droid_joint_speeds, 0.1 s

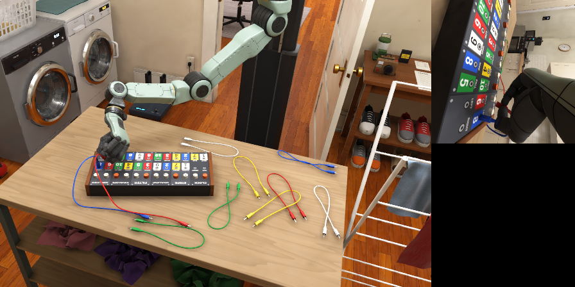R joints 44 49 55 54 -76 -128, 765 -419 101, 71 -31 -63, 41 91 1, 0, tips 23 43 129, 25 65 131, 8 54 76, -14 52 67. Torso joints 601. Base. Camera 1662 220 993, -77 -20 -60, -30 95 6

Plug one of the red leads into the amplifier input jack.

[0.06, -0.38, 0.29, 0.52, 0.44, -0.66, 1.00, 0.000, 0.000, 0.000, 0.000, 0.000, 0.000, 0.000, 0.000, 0.000, 0.000, 0.000, 0.000, 0.000, 0.000, 0.000, 0.00]
